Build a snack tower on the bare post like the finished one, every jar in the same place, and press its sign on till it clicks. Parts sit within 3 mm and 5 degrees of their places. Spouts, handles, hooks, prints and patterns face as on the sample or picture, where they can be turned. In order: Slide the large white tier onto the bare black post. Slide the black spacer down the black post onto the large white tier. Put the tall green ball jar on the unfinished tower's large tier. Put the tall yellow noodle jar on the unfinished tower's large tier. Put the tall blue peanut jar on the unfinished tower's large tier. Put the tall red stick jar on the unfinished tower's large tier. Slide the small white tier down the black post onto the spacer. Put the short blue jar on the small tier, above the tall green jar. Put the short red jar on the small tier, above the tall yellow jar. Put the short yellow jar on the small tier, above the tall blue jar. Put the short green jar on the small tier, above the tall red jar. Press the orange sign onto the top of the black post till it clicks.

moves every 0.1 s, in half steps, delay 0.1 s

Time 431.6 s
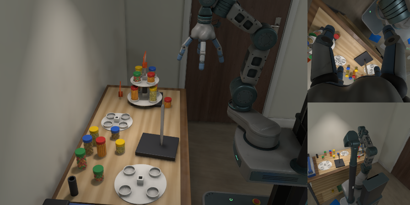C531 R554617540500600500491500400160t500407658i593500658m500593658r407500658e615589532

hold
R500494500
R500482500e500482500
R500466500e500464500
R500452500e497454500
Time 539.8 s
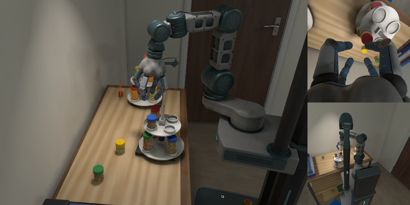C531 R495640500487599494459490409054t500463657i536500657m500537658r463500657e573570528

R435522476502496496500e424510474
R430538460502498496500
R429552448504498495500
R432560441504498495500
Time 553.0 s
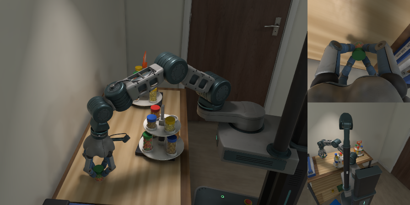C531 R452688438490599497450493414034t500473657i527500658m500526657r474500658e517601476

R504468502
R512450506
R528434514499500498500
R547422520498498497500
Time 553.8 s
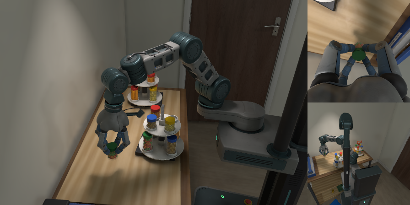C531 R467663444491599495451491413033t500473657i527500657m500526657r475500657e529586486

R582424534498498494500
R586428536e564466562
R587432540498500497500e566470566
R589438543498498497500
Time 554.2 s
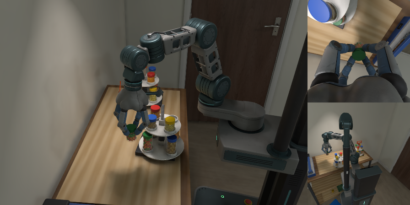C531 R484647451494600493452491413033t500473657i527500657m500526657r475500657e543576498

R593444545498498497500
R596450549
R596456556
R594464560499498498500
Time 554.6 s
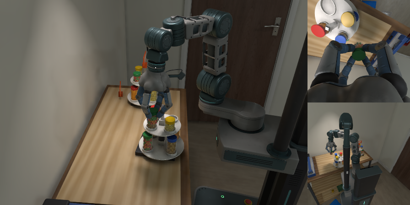C531 R504636461494599491453490413033t500473657i527500657m500526657r475500657e560571512

R589476563500498500500
R580488568
R563502565503500500500
R541518562506500501500
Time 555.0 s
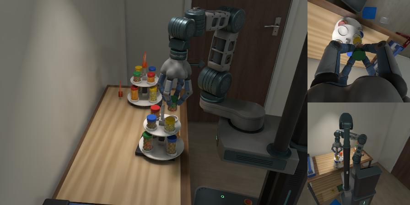C531 R522631475493599491454489412033t500473657i527500657m500526657r475500657e576571528

R518538559506498501500
R499556556507498500500
R490562547508500501500
R487558532
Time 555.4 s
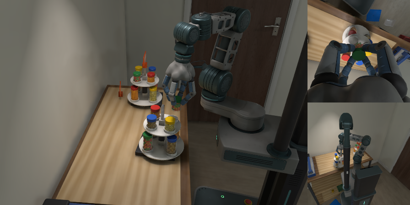C531 R525641487492600495454492411033t500473657i527500657m500526657r475500657e585573537

R489546518504500502500
R494532509
R498518504
R500508500
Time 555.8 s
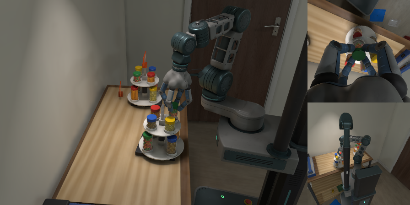C531 R523649490491600497454493411033t500473657i527500657m500526657r475500657e584572536

hold
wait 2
R500500500
R497504500497500500500
R497508500
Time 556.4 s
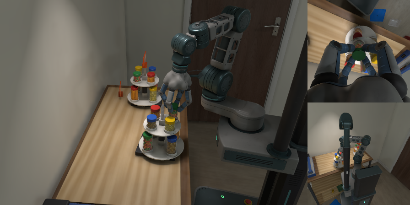C531 R523650490491600497454494411033t500473657i527500657m500526657r475500657e584572536

R499510498498500501500
R499510498498500501500
R500508500t500511495i479500489
R501510502
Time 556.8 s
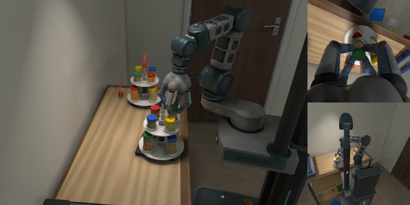C531 R522652490491599496455492411033t500473657i527500657m500526657r475500657e584572536

R500510500
R500510500
R498508501
R500506500
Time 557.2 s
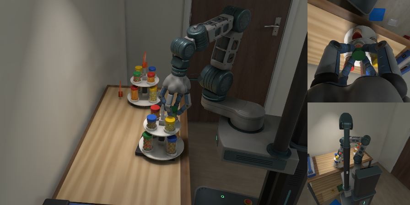C531 R522654490491599496454492411033t500473656i527500657m500525657r474500657e584572535

R500504500
hold
hold
hold
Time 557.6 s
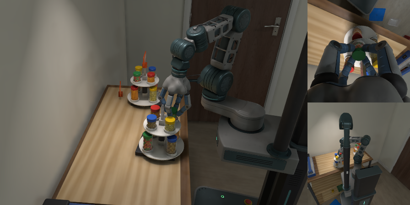C531 R522655490491599496454492411033t500473656i527500657m500525657r474500657e584572535

R500498500t500506498i489500495m500489495r511500495
Rt500501500i500500501m500501500r499500500
R500498500t500498500i502500500m500502500r498500500
R500496500t500496500i504500500m500504500r496500500
R500490500t500492500i507500500m500509500r490500500
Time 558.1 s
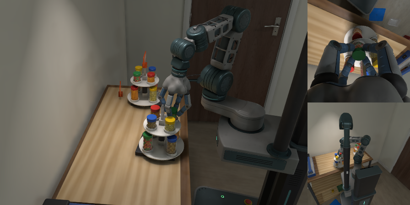C531 R522655490491599496454492411038t500471657i529500658m500528658r472500658e584572535

R500480500t500492501i508500500m500509500
R500460500t500496501i505500500m500506500r494500500
R500440500t500499500
R498422501500502500500
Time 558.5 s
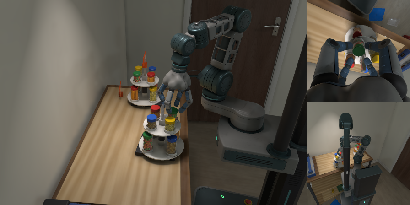C531 R522649490491599495455492411053t500463658i536500657m500536658r464500658e585572536

R495412504500506500500
R493420508498508501500
R490438513498512501500
R483462517497516500500
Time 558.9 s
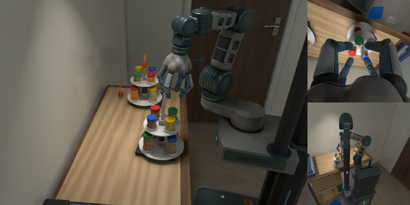C531 R521632491490599495451490414053t500464657i536500657m500536658r464500658e586573537

R478482521497522500500
R469506533496528501500
R461524541496534501500
R454536552496538501500
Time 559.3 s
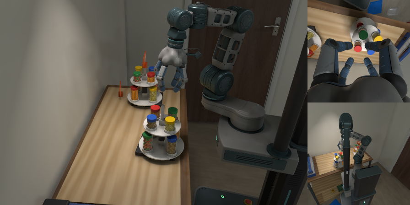C531 R516629497489599494436488424053t500464657i536500657m500536658r464500658e587572535

R447540556498538501500
R439538562500538500500
R433534567502538499500
R429530572504540499500
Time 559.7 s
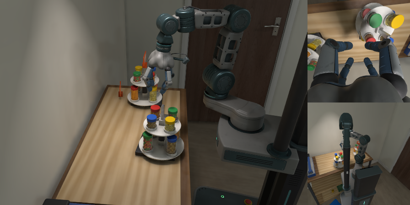C531 R504637509488599496418488445053t500464657i536500657m500536658r464500658e583571532

R426524575506540498500
R424522576507538500500
R423522577507538500500
R424522576506538501500
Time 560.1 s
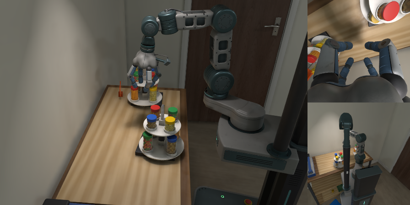C531 R489643526490599503405491470053t500464657i536500657m500536658r464500658e569570529

R425524573507538502500
R426526572507538502500
R428528571505540504500
R432532570505540504500
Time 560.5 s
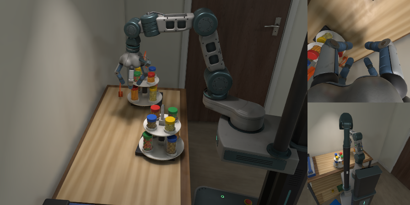C531 R473648541492599508400492497053t500464657i536500657m500536658r464500658e552574529

R438536571506538505500
R444538572506538505500
R450540574506538505500
R458544578506538505500
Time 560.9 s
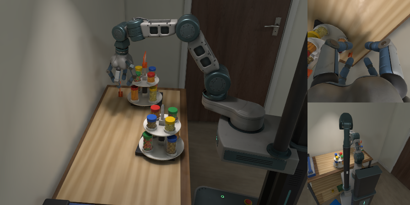C531 R461656557493599514404489525053t500464657i536500657m500536658r464500658e536581531

R466546582506538505500
R477548587508538504500
R487550590507536502500
R493546578507530502500
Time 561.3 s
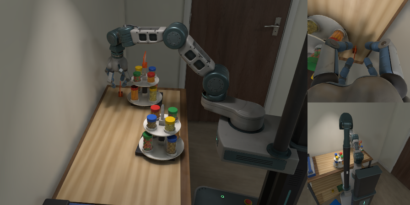C531 R455666575495598519415486550053t500464657i536500657m500536658r464500658e525591537

R498538561507522502500
R500528537506514501500
R501520522504508499500
R500512510
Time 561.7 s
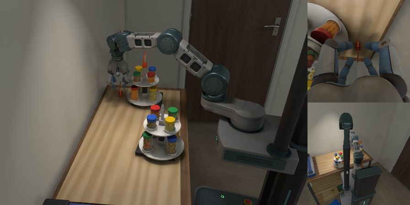C531 R455673587498597523423484562053t500464657i536500657m500536658r464500658e519599541

hold
hold
hold
R500506503t500504500i495500500m500495500r506500500
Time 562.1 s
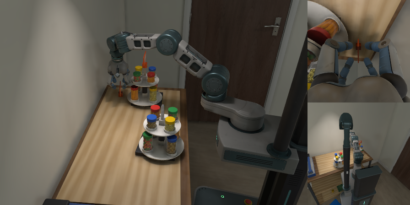C531 R455674588498597524424483562053t500464657i536500657m500536658r464500658e518600542

R502514509
R501526519500500503500t500504500m500495500r506500500e504510522
R500534527t500504500i495500500m500495500r505500500e503518528
R499536536t500504500i495500500m500496500
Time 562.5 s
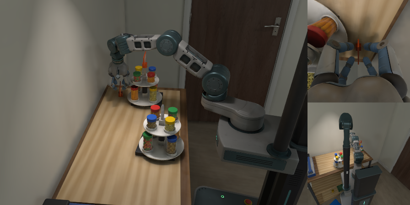C531 R455678590498597524424483562044t500468657i532500657m500531658r469500658e519601544

R496534535t500499500i499500500m500499499r502500499
R497530530t500504499i494500498m500493498r508500498
R498526521t500502500i499500500m500499500r501500500
R500520513t500505499i493500498m500493498r507500498
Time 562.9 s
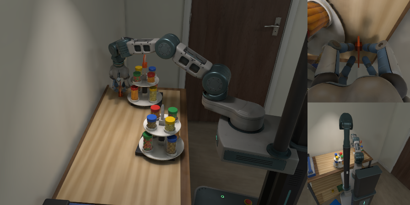C531 R455685597497597524424483562036t500471657i527500657m500527657r475500657e517607548

R499514506t500509496i486500494m500486494r513500494
R500508503t500500501i501500501m500502501r497500501
hold
Ri509500504
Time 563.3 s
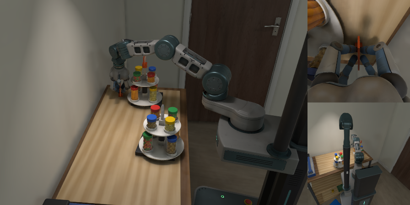C531 R455688598497597524424483562025t500476656i521500655m500521655r480500655e517609550

hold
Rt500505500i496500500m500496500r504500500
Ri495500500m500495500
Rt500506500i495500500r505500500
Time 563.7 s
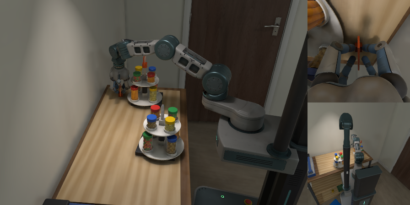C531 R454688598497597524424482562030t500476658i525500657m500525657r475500658e517609550

Rt500505500i495500500m500495500r505500500
Rt500505500i495500500m500495500r505500500
Rt500505500i495500500m500495500r505500500
Rt500505500i495500500m500495500r505500500
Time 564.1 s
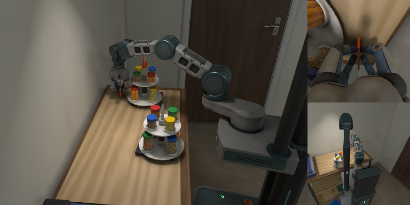C531 R454688598497597524424482562018t500482658i519500657m500519657r481500657e517609550

Rt500505500i495500500m500495500r505500500
Rt500506500i495500500m500495500r505500500
Rt500500499i500500499m500497500r503500500
Rt500517490i475500485m500476485r524500485
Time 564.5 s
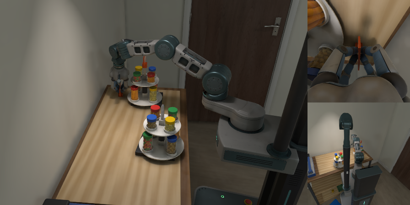C531 R454688598497597524424482562010t500486659i516500658m500516658r485500658e517609550

Rt500531476i456500462m500457462r543500462
R500498500t500540465i447500442m500448441r552500441
R500490500t500538466i449500443m500450443r550500443
R499482498t500537467i450500444m500450444r549500444
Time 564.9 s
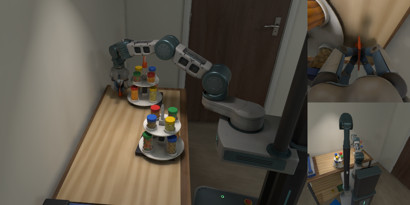C531 R454688598497597524424482562003t500489656i512500656m500512656r489500656e517609550

R495478496500498500500t500537468m500451445r549500445
R490480490500496500500
R478484477499488498500
R464488462499480498500
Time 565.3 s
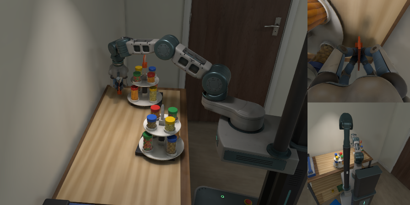C531 R453684597496597524422482560003t500489656i512500656m500512656r489500656e517608548

R456492448497472500500
R459492438496468498500
R469488438496464498500
R479484438496462498500
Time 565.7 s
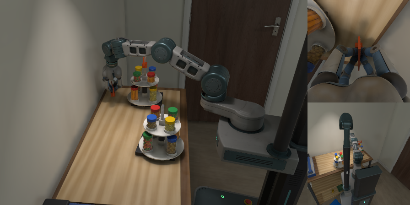C531 R444682585493598520411485543003t500489656i512500656m500512656r489500656e513610543

R494476445496462498500
R505472446495462496500
R515468447495462496500
R522466449496462495500
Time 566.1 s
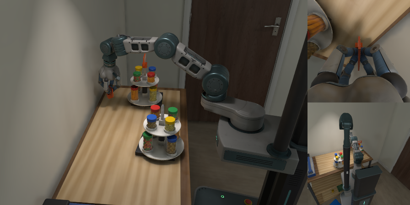C531 R443677573490598515402488517003t500489656i512500656m500512656r489500656e516603540

R529460451496462495500
R533460451495462496500
R538458454495462496500
R542456456496462498500e551460502
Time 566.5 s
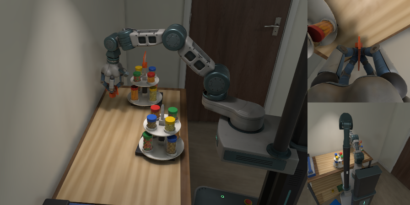C531 R449669562489599510401490489003t500489656i512500656m500512656r489500656e524593538

R543456453496462498500
R544456455496462498500
R544456455496462498500
R544458452497462500500
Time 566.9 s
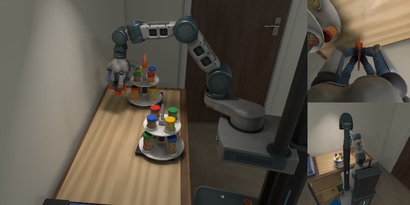C531 R458659553488599505408490462003t500489656i512500656m500512656r489500656e535584537

R546458454497462500500t500536469m500451444
R544458452498462501500
R542460452498462501500
R540460453500462503500
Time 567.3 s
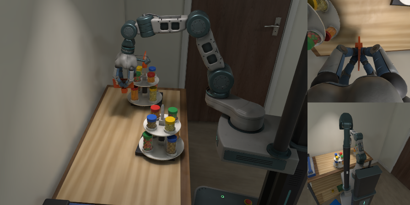C531 R468651542486599500422489438003t500489656i512500656m500512656r489500656e547577536

R539462451500462503500
R538464450499462506500
R538466450499462506500
R536466451501462504500
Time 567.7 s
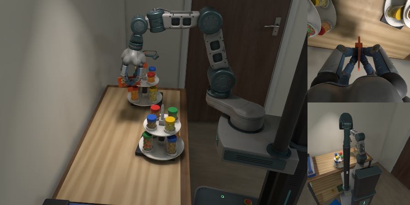C531 R476643532482598496443487419003t500489656i512500656m500512656r489500656e558573534

R534470448502462506500
R534472445502462506500
R535472447502462506500
R534474448501462504500
